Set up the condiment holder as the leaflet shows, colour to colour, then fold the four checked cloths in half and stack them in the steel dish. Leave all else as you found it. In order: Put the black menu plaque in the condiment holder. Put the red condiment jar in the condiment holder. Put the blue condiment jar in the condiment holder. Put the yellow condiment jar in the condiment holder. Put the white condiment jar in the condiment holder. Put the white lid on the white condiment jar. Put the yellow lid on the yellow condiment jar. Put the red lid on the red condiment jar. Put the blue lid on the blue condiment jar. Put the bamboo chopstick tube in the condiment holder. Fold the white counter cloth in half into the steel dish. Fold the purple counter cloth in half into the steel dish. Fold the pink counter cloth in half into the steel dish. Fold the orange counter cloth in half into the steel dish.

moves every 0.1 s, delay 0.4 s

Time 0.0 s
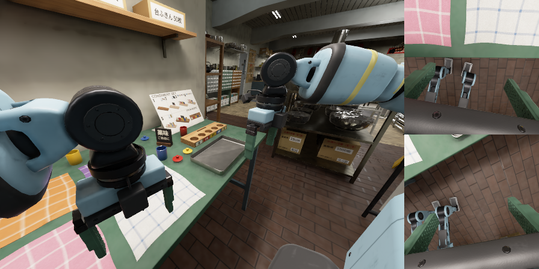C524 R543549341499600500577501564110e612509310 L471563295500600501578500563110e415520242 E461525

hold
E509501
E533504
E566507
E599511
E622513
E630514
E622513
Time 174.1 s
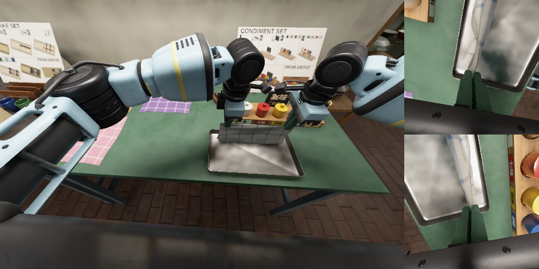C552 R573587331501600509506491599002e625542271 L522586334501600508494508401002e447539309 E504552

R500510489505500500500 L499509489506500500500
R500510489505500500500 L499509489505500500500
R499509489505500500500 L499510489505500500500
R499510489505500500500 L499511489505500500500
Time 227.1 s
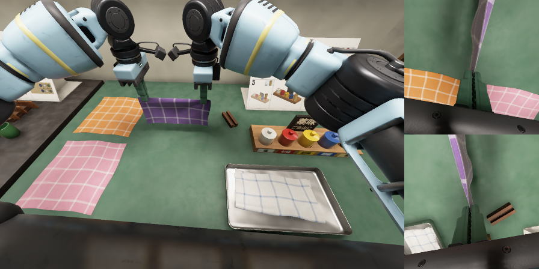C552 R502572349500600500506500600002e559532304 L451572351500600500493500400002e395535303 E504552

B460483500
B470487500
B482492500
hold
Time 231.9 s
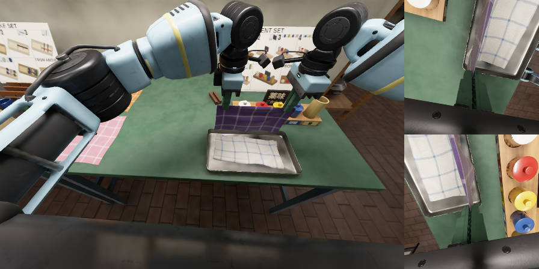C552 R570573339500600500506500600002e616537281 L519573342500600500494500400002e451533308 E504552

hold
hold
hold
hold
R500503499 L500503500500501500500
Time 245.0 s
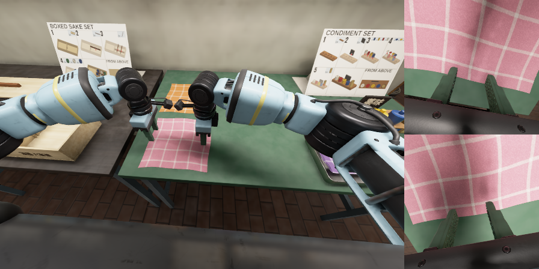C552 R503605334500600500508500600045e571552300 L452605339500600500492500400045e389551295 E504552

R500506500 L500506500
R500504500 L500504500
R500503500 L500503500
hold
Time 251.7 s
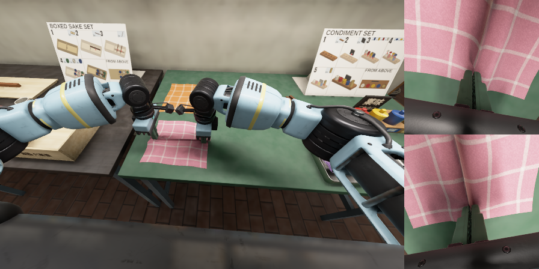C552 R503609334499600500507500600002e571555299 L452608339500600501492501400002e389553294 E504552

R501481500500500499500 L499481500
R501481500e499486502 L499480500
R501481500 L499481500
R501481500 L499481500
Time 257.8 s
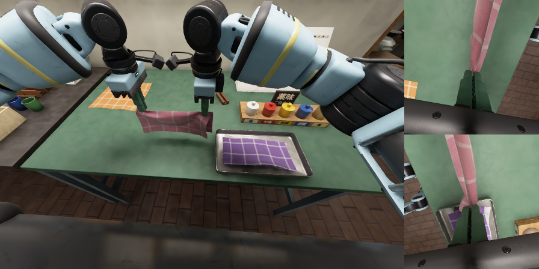C552 R503572334499600500507500600002e570535301 L452572339500600500492500400002e390536296 E504552

hold
R500500500 L500500500500500500500
R500500500 L500500500
hold
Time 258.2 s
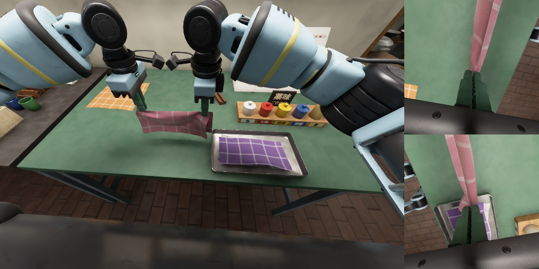C552 R503572334499600500507500600002e570535301 L452572339500600500492500400002e390536296 E504552

hold
hold
hold
hold
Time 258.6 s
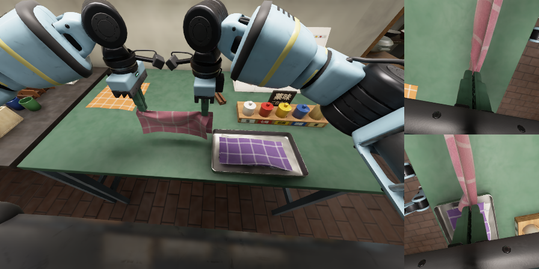C552 R503572334500600500507500600002e570535300 L453572339500600501492501400002e390536296 E504552

hold
hold
R508500500e508496499 L507500500
R517500501e518491497 L516500501
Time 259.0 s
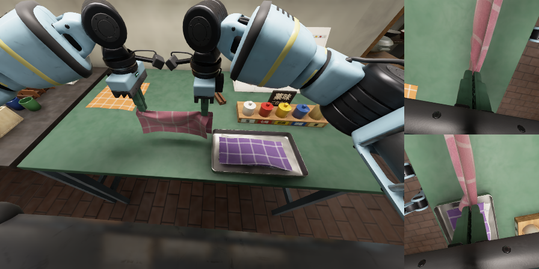C552 R503572334500600500507500600002e569535300 L453572339500600500492501400002e390536296 E504552

R528500502e527492495 L527500501
R535500502 L534500501
R537500502 L537499501
R537500502 L537500502
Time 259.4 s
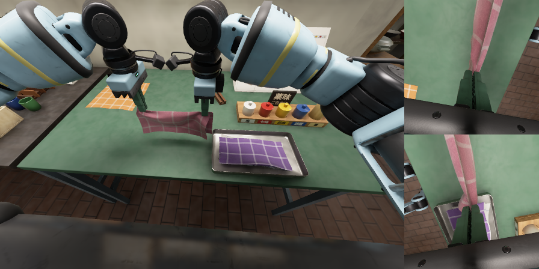C552 R504572334500600500507500600002e571534300 L454572339501600500492500400002e391536297 E504552

R537500502 L537500502
R537500502 L537500502
R537500502 L537500501e531496509
R537499502 L537500501e533493508
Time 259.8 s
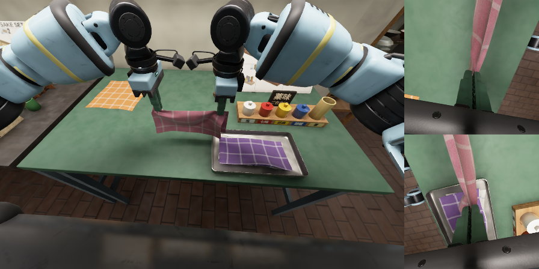C552 R517572335499600500507500600002e583533298 L467572339500600500492500400002e401535302 E504552

R537500502 L537500502
R537500502 L537500502
R536500503e521498488 L537500502
R536500503500500499500e522497486 L538500501
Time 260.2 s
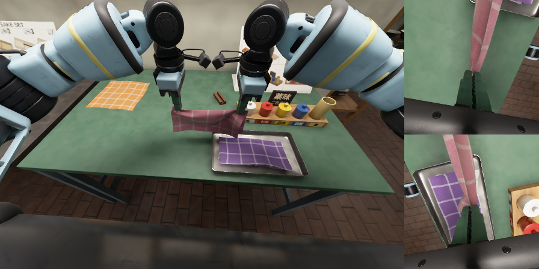C552 R533572335499600500507500600002e595534294 L483572340500600500492500400002e415534307 E504552

R536500502 L538500501
R537500502 L537500502500499500500
R537499502 L537499502
R535500502 L536500501
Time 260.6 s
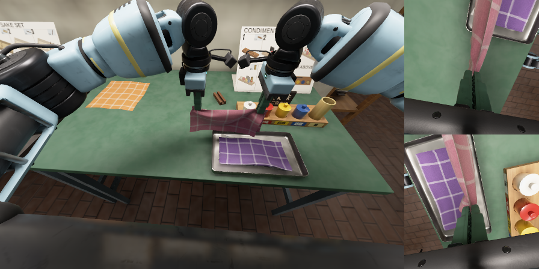C552 R549572336499600500507500600002e606535288 L499572340500600500492500400002e430533310 E504552

R529500502 L529500501e530495494
R520500501499500499500 L521500501e521494494
R510500500 L511500501
R503500500
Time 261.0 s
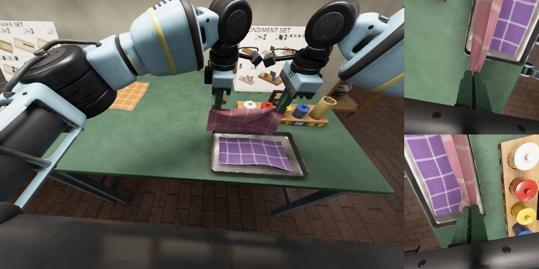C552 R564571337499600500507500600002e615535282 L515571341500600499493499400002e446532309 E504552

hold
hold
hold
hold
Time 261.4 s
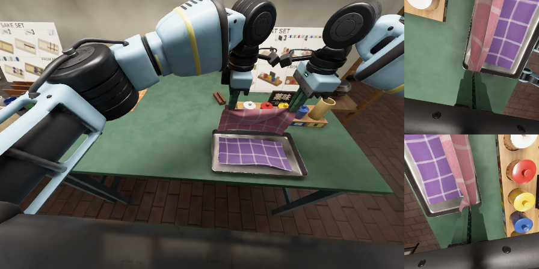C552 R574572338500600500507500600002e618536279 L524572341500600500493500400002e456531307 E504552

hold
hold
hold
hold
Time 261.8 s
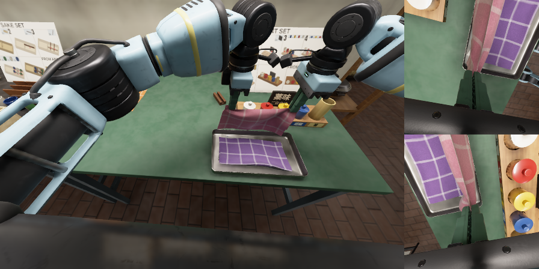C552 R574572337500600500507500600002e618536278 L525572341500600500493500400002e456531307 E504552

hold
hold
hold
hold
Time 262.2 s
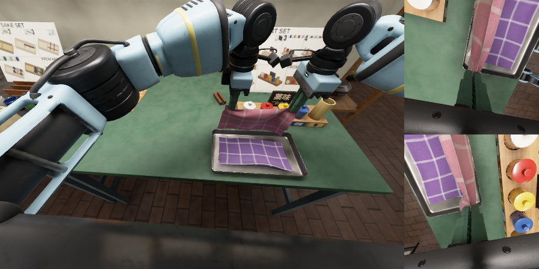C552 R574572337500600500507500600002e618536279 L525572341500600500493500400002e456531307 E504552

hold
hold
hold
hold
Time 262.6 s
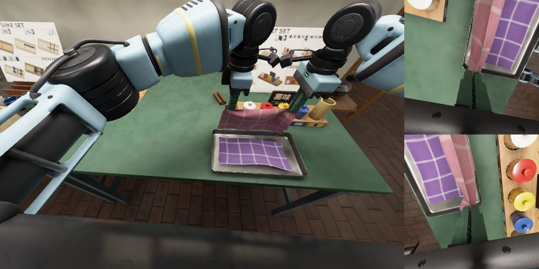C552 R574572337500600500507500600002e618536279 L524572341500600500493500400002e456531307 E504552

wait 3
R500503499500501500500 L500503500
R501507499 L499507500500501500500
R501512498500502500500 L499512500500502500500
R501514496501502500500 L499514499500502500500
R500514494 L499515497501501500500
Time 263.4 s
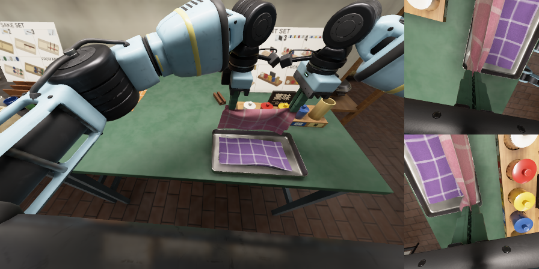C552 R574572337500600500507500600002e618536279 L524572341500600500493500400002e456531307 E504552

R500513492501500500500 L499513494502501500500
R500512491503500500500 L498512491503500500500
R500511490504500500500 L498511489504500500500
R499509489505500499500 L499510489505500500500
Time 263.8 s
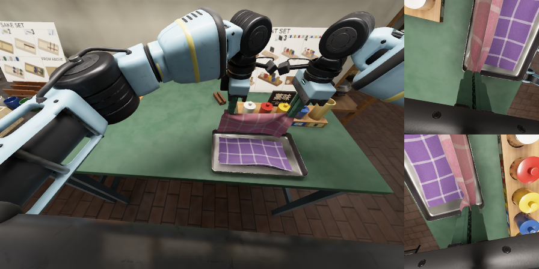C552 R574577336500600500510500600002e620538277 L524577341500600500490500400002e456534307 E504552

R499509488506500499500 L499509488505500500500
R500509488506500499500 L499509488505500500500
R500509488505500500500 L499509488505500499500
R499509489505500500500 L499510489506500499500
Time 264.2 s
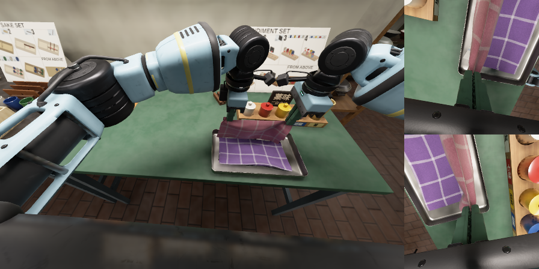C552 R574582332500600505510495599002e623541274 L524582337501600505490505401002e451537309 E504552

R499510489506500500500 L498510489506500500500
R499510489506500499500 L499510489505500500500e495500501
R500509489506500499500e509501488 L499509489505500500500
R500510489505500500500 L499509489505500500500
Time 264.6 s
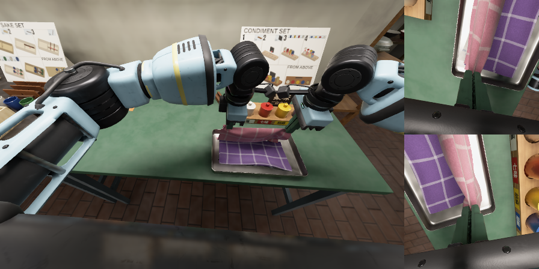C552 R573586327501599513510487599002e627543269 L523586332502599513490514401002e448539309 E504552

R500509489505500500500 L499509489505500499500
R499511489505500499500 L499511489505500499500
R499510489505500499500 L499511490505500500500
R500510489505500500500 L499511490505500500500
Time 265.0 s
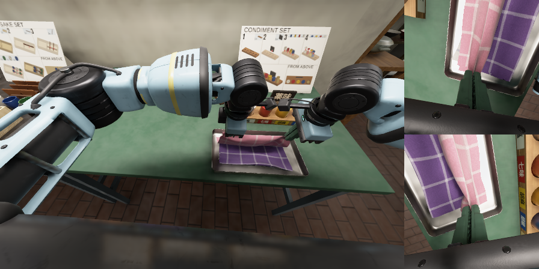C552 R573590322502597522510478597002e631544264 L523590327502598522490522403002e445539309 E504552

R500510490505500500500 L499510489505500500500
R499511490505500499500 L499510489505500500500
R499511490505500499500 L499511489505500500500
R499511489505500500500 L499511490505500499500
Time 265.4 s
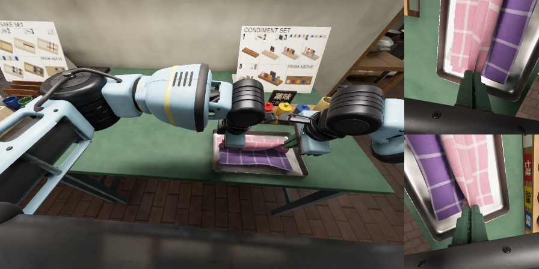C552 R573594317503596529509471595002e634545259 L523595323503596529490529405002e444541310 E504552

R500510489505500500500 L499511490505500499500
R499510490505500500500 L499511490505500500500
R500511490504500500500 L499511490504500500500
R500512490504500499500 L499511490504500500500
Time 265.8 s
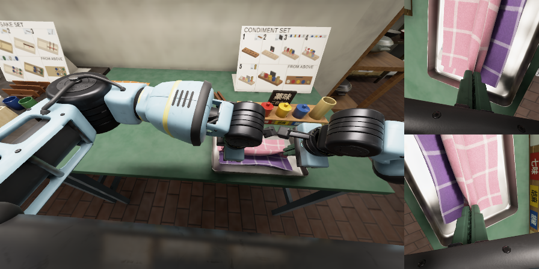C552 R572599313504593536509463593002e636547255 L522599318504593536491537407002e444543309 E504552

R499511491504500499500 L499511491504500500500
R499508492503500500500 L499509492503500500500
R500506494502500500500 L499506494502500500500
R500503497
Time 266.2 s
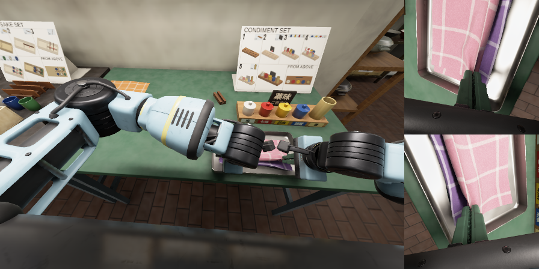C552 R572604308504590543509457590002e638550250 L522604314505590543491543410002e445546309 E504552

hold
L500501500
hold
hold
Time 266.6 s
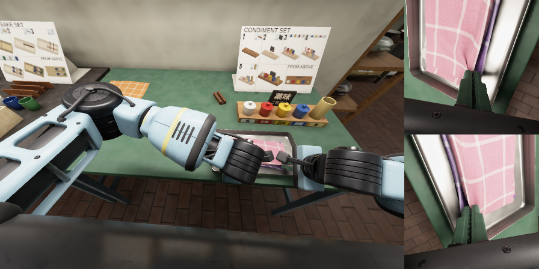C552 R572607305504589546509453588002e638552248 L522607311505588546491547412002e446548309 E504552

hold
R501499501501500500515 L499498501500500500515
R501498502 L500497502
L500498502
hold
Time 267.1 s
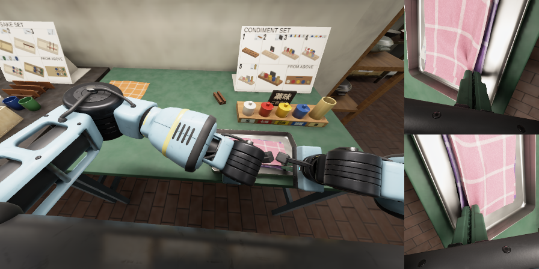C552 R572607305505589546509454588002e638552248 L522607310505588546491547412002e447548309 E504552

hold
R500499500499500500500 L500499499
R500495498498500500500 L500495497498500500500
R500490496496500500500 L500490495496500500500
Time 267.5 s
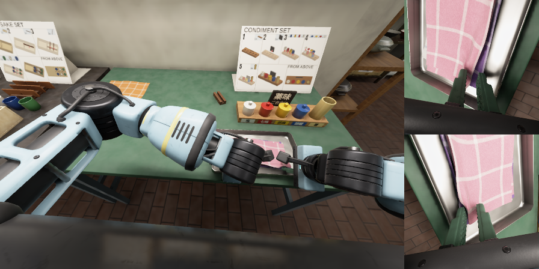C552 R572607306505588547509453588017e638552248 L522607311505588546491547412017e446548309 E504552

R500483495493500500500 L499483495494500501500e498489501
R500477497491500501500 L500477497491500501500e497486501
R501474503489500501500 L500474503490499501500
R501475508488500500500 L500475507489499501500
R501477512488499500500 L501476511488499501500
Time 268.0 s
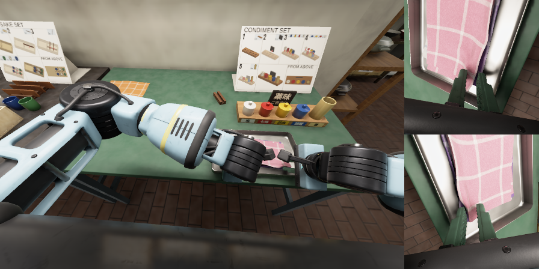C552 R572605305504590544509456589017e638550248 L522605310505590544491544411017e446547309 E504552

R501477513488499501500e493487517 L501476512488499501500
R501476514488499501500 L501476512488499501500
R501476513489499500500 L501476512489499501500
R500481511491499500500 L501480510491499501500
